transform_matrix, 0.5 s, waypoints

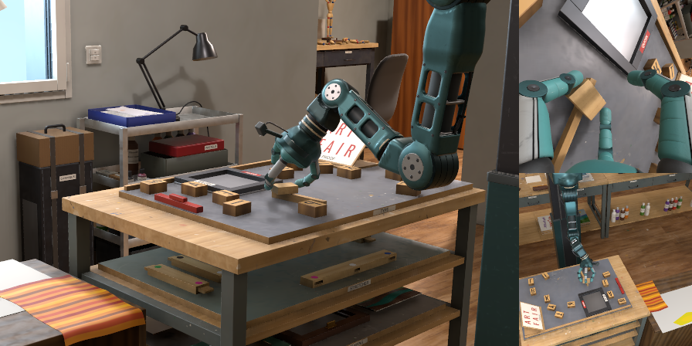R 511 -35 927, 65 -26 -72, 1 -94 35, 68, tips 0 -43 153, 36 21 152, -36 21 152. Base. Camera -729 1382 1347, 66 -72 -22, -73 -68 3
matrix: 0.762 0.010 0.648 0.511 0.231 -0.938 -0.257 -0.035 0.605 0.346 -0.717 0.927; gripper: 0.068; thumb: 0.000 -0.043 0.153; index: 0.036 0.021 0.152; middle: -0.036 0.021 0.152
base: 0.000 0.000 0.000

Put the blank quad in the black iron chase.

matrix: 0.762 0.010 0.648 0.511 0.231 -0.938 -0.258 -0.035 0.605 0.346 -0.717 0.925; gripper: 0.058; thumb: 0.000 -0.035 0.153; index: 0.037 0.021 0.152; middle: -0.030 0.017 0.152
